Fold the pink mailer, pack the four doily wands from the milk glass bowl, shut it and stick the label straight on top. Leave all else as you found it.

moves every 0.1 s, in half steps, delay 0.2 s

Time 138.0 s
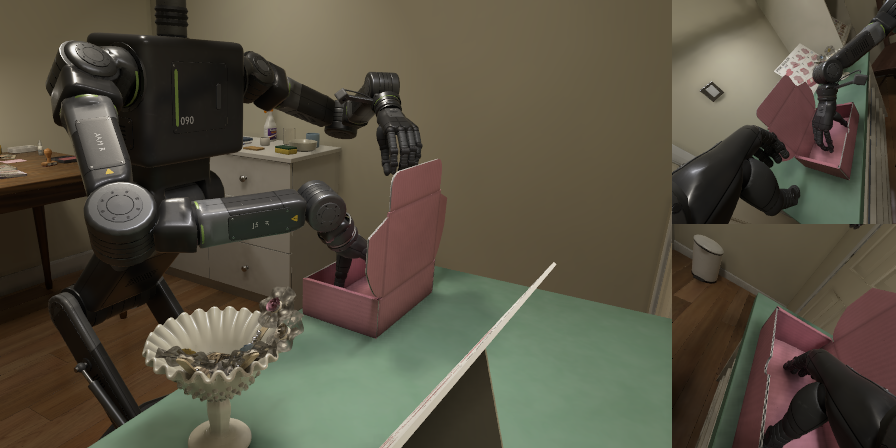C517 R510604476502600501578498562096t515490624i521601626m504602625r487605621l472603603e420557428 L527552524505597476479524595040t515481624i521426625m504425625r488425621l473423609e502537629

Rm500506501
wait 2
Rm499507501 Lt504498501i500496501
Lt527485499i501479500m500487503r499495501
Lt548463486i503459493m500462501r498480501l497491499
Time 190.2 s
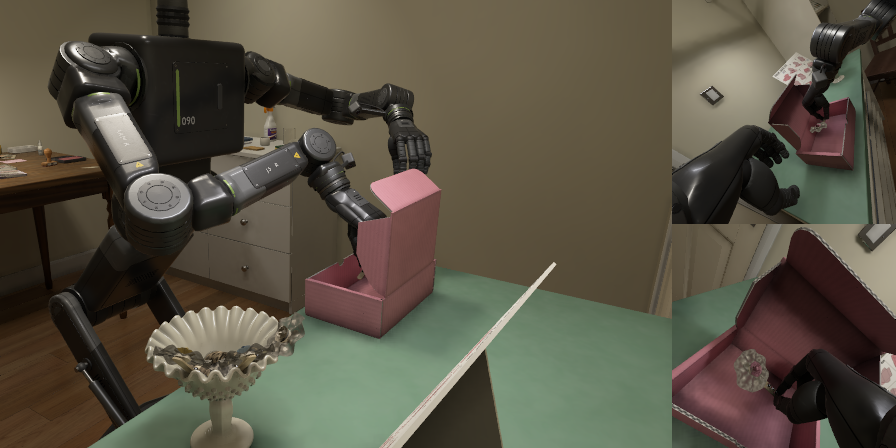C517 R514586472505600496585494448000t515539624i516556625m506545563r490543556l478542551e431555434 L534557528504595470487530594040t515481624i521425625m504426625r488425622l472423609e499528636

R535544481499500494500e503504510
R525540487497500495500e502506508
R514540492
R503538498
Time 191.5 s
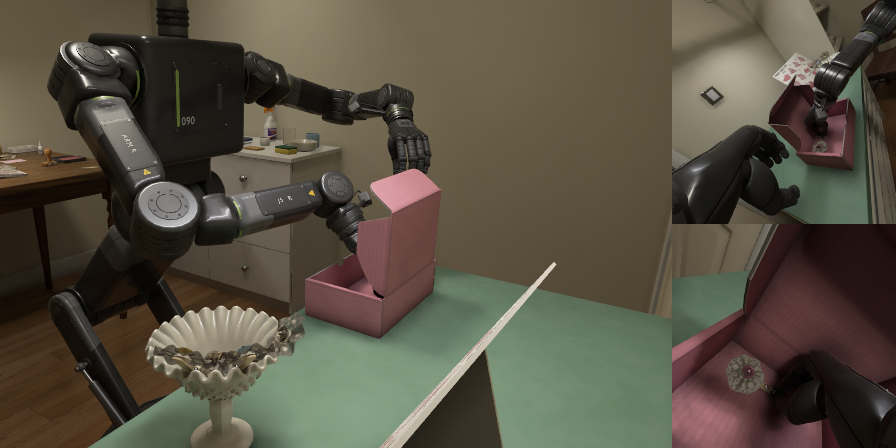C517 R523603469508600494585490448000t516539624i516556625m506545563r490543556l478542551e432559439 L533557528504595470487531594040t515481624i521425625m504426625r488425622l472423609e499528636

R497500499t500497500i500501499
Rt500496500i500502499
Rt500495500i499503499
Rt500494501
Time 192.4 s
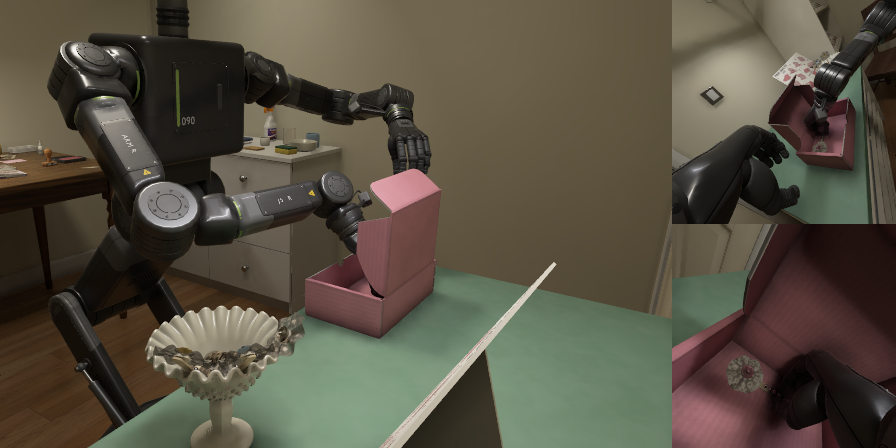C517 R523603469508600495585490448003t516535623i516561625m506545563r490543556l478542551e432559439 L533557528504595470487530594040t515481624i521425625m504426625r488425622l472423609e499528636

hold
R489488504
R474464515502500503500t499496502
R458440523503500505500t499498501m500500502r500499502l500499501
R450424525504498507500t500501500i500501500l501497503e500482481
R441420514504496507500i500501501m500499507r500498506l501497506e493478474
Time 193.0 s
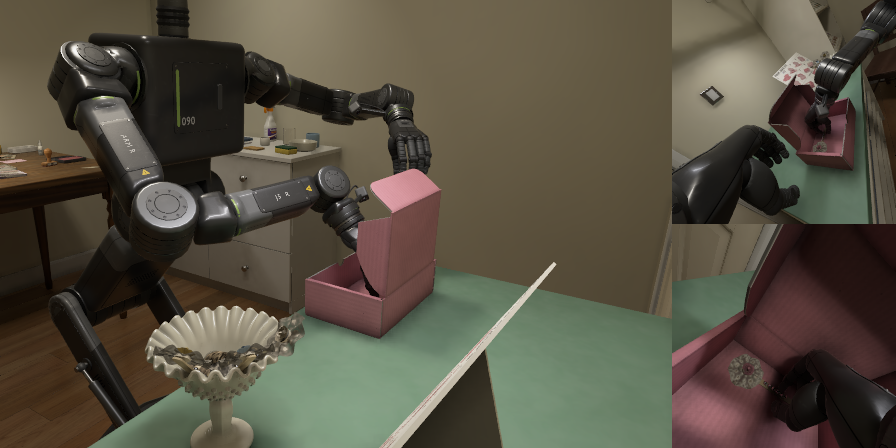C517 R520599470507600495585492447008t515530625i516560625m506545563r490543556l478542551e431559438 L534557528504595470487530594040t515481624i521425625m504426625r488425622l472423609e499528636

R438414498502494503500m500497506r500499504l501499504e483474461
R435414474502494499500m500499507l500500502e470474450
R435416450501498495500m500500505r500500502l500500502e457472444
R440420427502510492500e447472443
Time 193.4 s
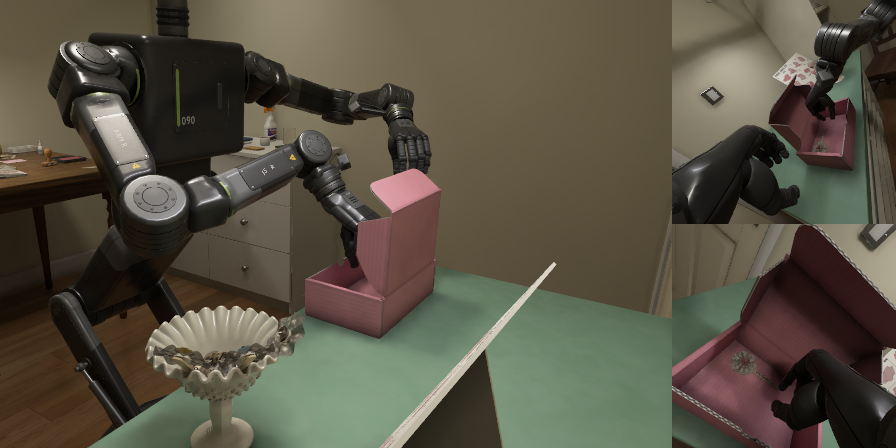C517 R509584473505600497586495450006t515532624i516562626m506543569r490541561l479539556e430555434 L533557528504595470487531594040t515481624i521425625m504426625r488425622l472423609e499528636

R448426405505526490500m500500502r500500502e442474446
R453434391509540488500m500500501r500500502l501500502e439478453
R457440381511550484500r500500502e436480457
R456444377511552484500r500500502
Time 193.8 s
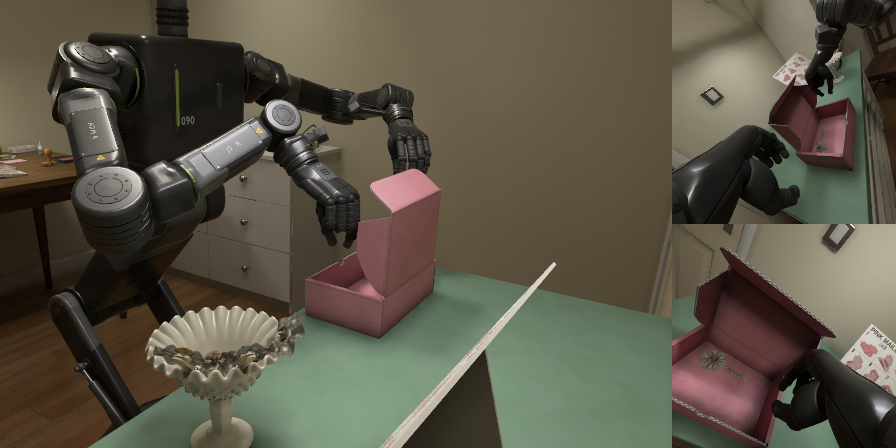C517 R499570458510599499581491441006t515532624i516562626m506543574r490541563l478539557e420551423 L533557528504595470487531594040t515481624i521425625m504426625r488425622l472423609e499528636

R452450375511552484500r500500502l500500501
R450458374512550486500
R448468375511550487500
R447476373511548487500e425480475
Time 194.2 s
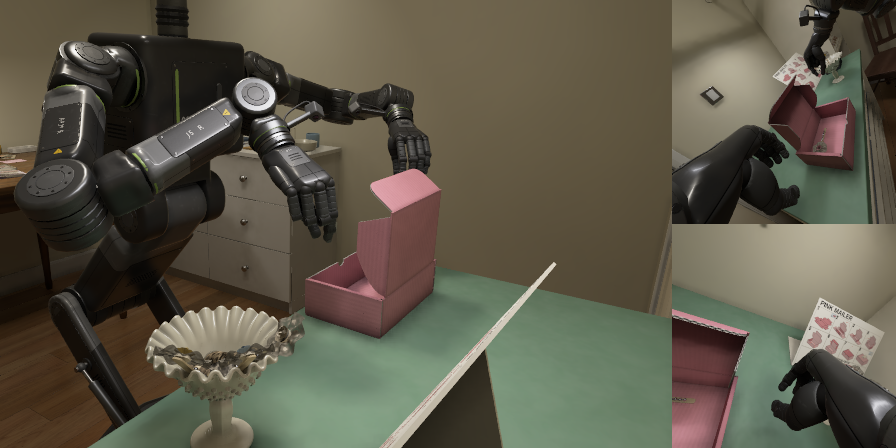C517 R491560435521598502555489417006t515532624i516562626m506543574r490541566l479539559e407547415 L533557528504595470487531594040t515481624i521425625m504426625r488425622l472423609e499528636

R444484372510548485500e419478479
R443488371510546485500e419476481
R443490374508544486500
R443492374509544488500
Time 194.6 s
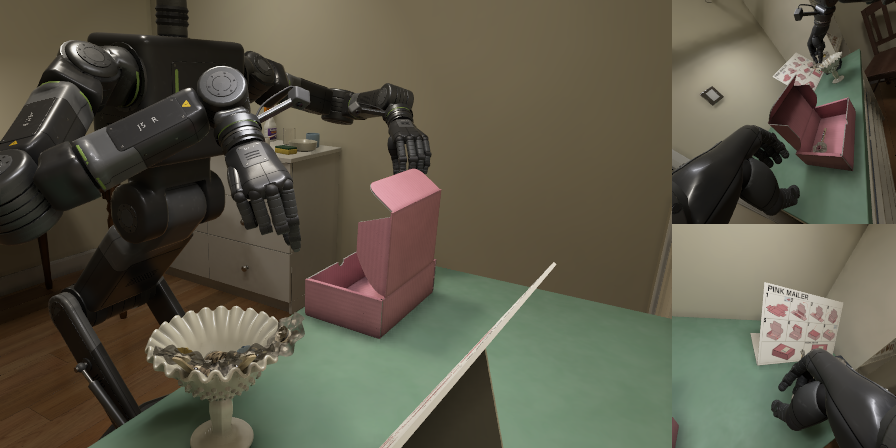C517 R481556411531595501526492404006t515532624i516562626m506543574r490541566l479539560e393543410 L533557528504595470487531594040t515481624i521425625m504426625r488425622l472423609e499528636

R447494380509544488500
R455504394509538488500
R468520416507530491500
R485540444503520493500
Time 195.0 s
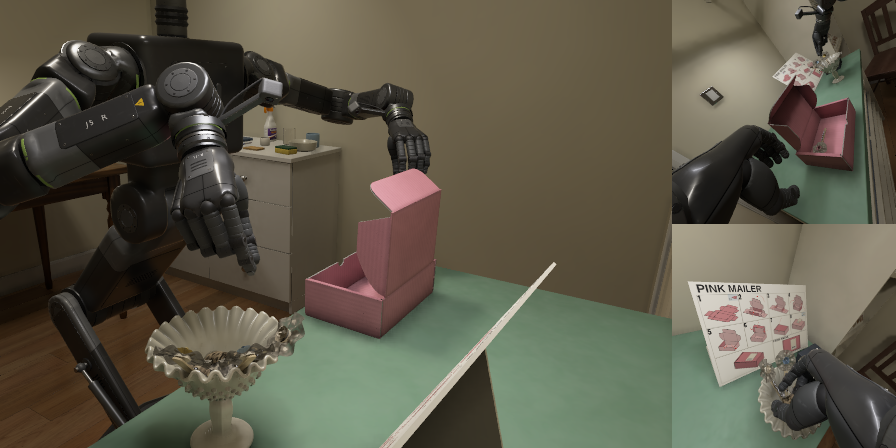C517 R472554390538593497501497400006t515532624i516562626m506543574r490541566l479539560e380540409 L533557528504595470487531594040t515481624i521425625m504426625r488425622l472423609e499528636

R500556469501512497500e492514507
R507554489
R506532499
hold
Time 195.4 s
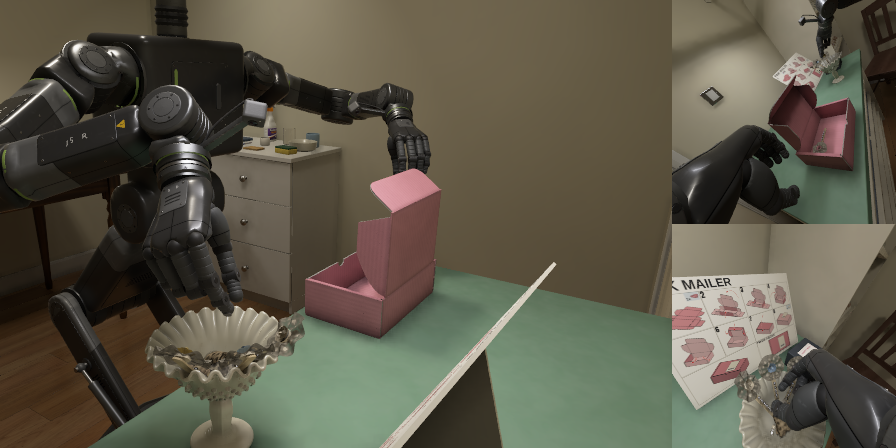C517 R469562377542591494485501401006t515532624i516562626m506543574r490541566l479539560e376541409 L533557528504595470487530594040t515481624i521425625m504426625r488425622l472423609e499528636

hold
R498498501
R500502500
R502516499500504500500
R504532500500506500500
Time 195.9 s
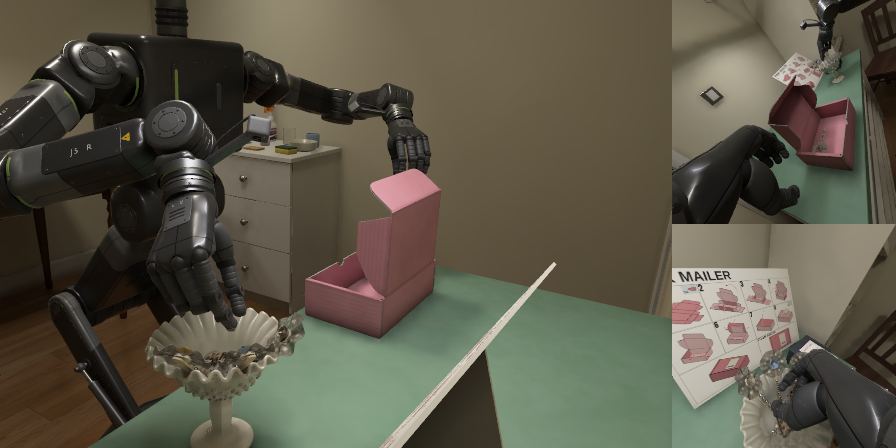C517 R469565377542591494485500401006t515532624i516562626m506543574r490541566l479539560e376542410 L533557528504595470487530594040t515481624i521425625m504426625r488425622l472423609e499528636

R507542500500508500500
R510544501500508500500
R510538501500508500500
R509534499500506500500
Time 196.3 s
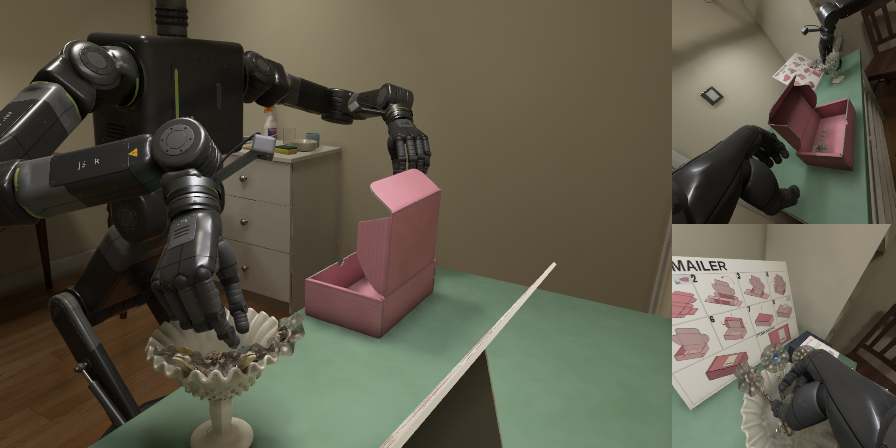C517 R470571377541591492481500402006t515532624i516562626m506543574r490541566l479539560e377544411 L533557528504595470487530594040t515481624i521425625m504426625r488425622l472423609e499528636

R509526499
R508522498
R504512500
hold
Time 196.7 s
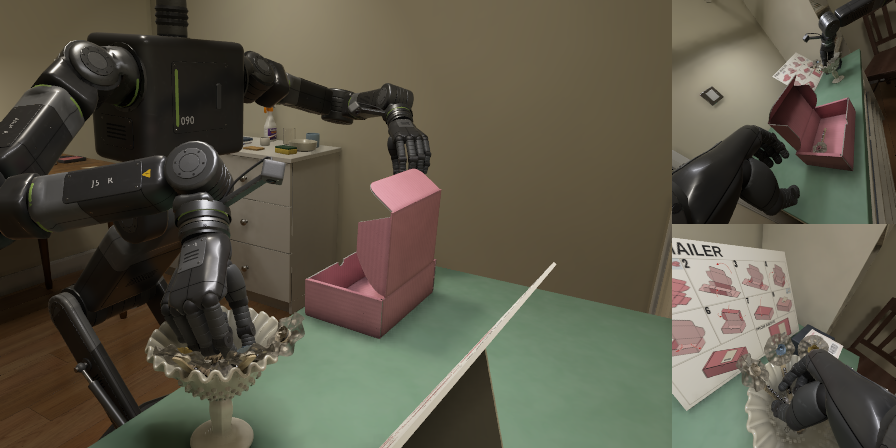C517 R472578377541591491478501403006t515532624i516562626m506543574r490541566l479539560e380548413 L533557528504595470487530594040t515481624i521425625m504426625r488425622l472423609e499528636

hold
hold
hold
Rt500499501
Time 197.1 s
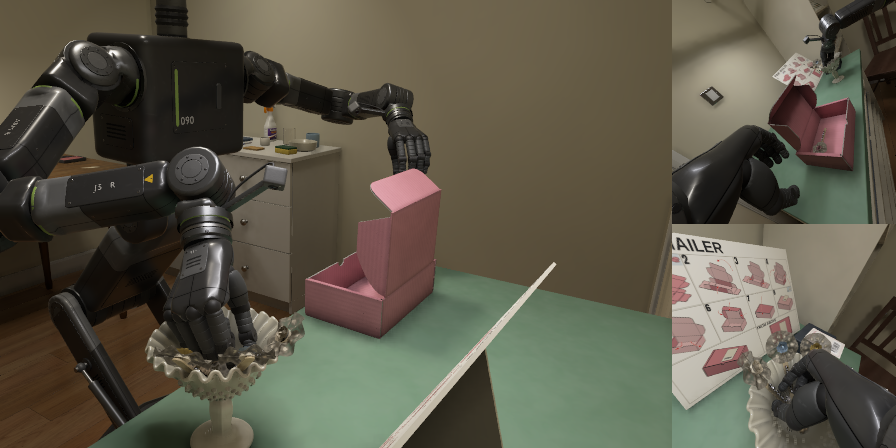C517 R472579377541591491478500403005t515532624i516562626m506543574r490541566l479539560e380549413 L533557528504595470487530594040t515481624i521425625m504426625r488425622l472423609e499528636

Rt500502501i500496500
Rt500504500i501494500
Rt500506500i501494500
Rt500506500i501493500
Rt500501499i500496499
Rt501505498i501493497r500500499l500500499
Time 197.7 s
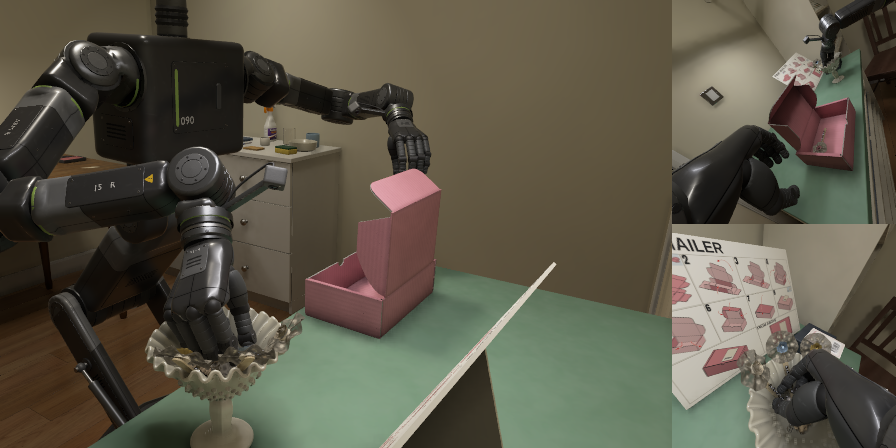C517 R472579377541591491478500403000t515536625i516557626m506543574r490541566l479539560e380549413 L533557528504595470487530594040t515481624i521425625m504426625r488425622l472423609e499528636

Rt501509496i501490495m500500497r500500497l500500497
Rt501511496l501500497
Rt501511496i502491497m500500497r500500497
Rm500500497r500500497l501501498
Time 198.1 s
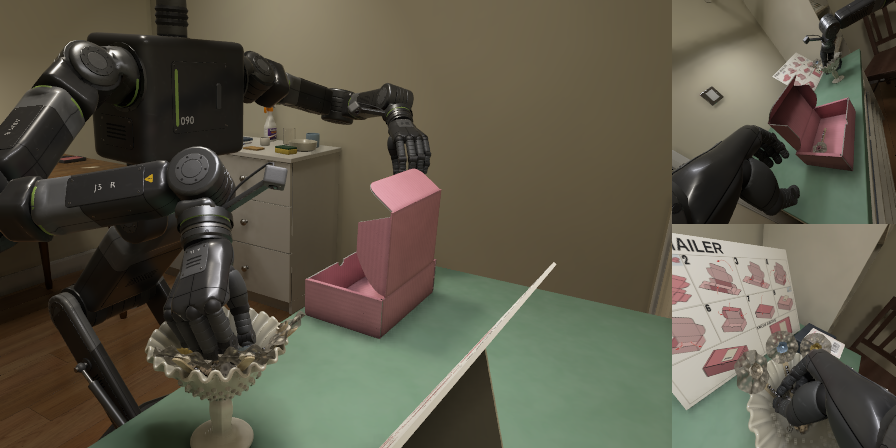C517 R472579377541591491478500403000t515536624i516554625m506543573r490541565l478539558e381549413 L533557528504595470487530594040t515481624i521425625m504426625r488425622l472423609e499528636

Rm500500497l501501498
Ri501490496m500500497r500500497l500500498
Rm500500497r500500497l500500498
hold
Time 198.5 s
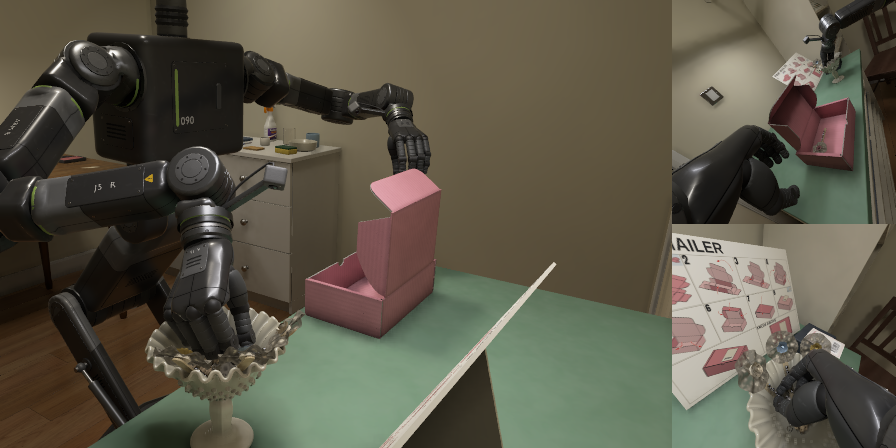C517 R472579377541591491478500403000t515538624i517554625m506544569r490541561l479540555e381549413 L533557528504595470487530594040t515481624i521425625m504426625r488425622l472423609e499528636

Rm500500497r500501497l500501498
R498496501499500494500
R496492500496500481500
R498484501494500475500m500501498r499501499l500501499
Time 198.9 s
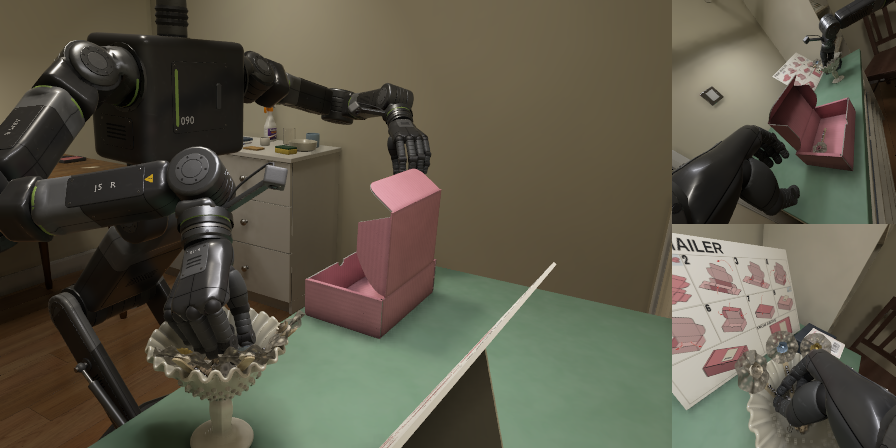C517 R473579377541591491478500403000t515538624i516554625m506544566r490541558l479540553e381549413 L533557528504595470487530594040t515481624i521425625m504426625r488425622l472423609e499528636

R504474500496500477500e476494498
R512462497496500481500e492490495
R516450495497500488500
R515438498498500492500
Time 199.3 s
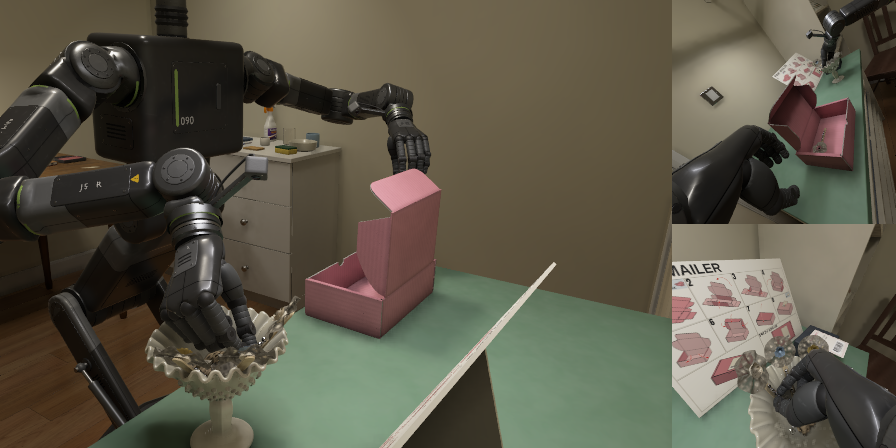C517 R473575376553584488478501403000t515538624i516554625m506545563r490542557l478541551e376549413 L533557528504595470487530594040t515481624i521425625m504426625r488425622l472423609e499528636

R510428501
R508424516498494501500
R510432536495484508500
R517450567491472512500
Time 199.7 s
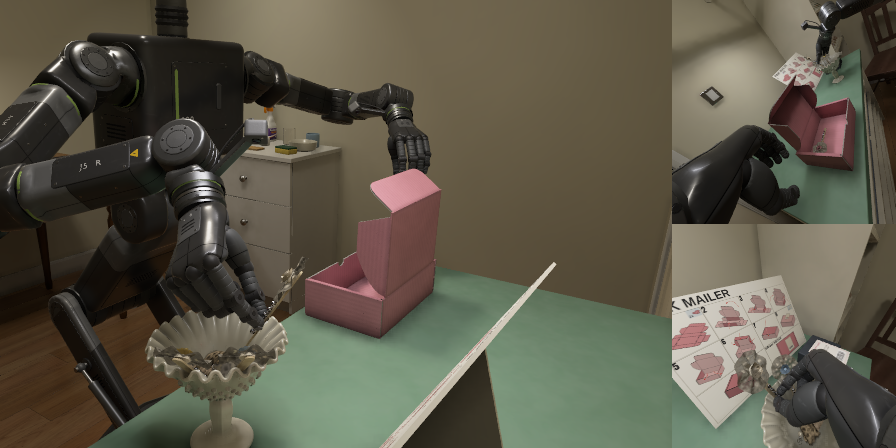C517 R476563376557581487478500403000t515538624i516554625m506545563r490542557l478541551e377546412 L533557528504595470487530594040t515481624i521425625m504426625r488425622l472423609e499528636

R525468592487462517500e519488493
R531480614486454520500e527492495
R535484624486448523500
R535490628484446524500
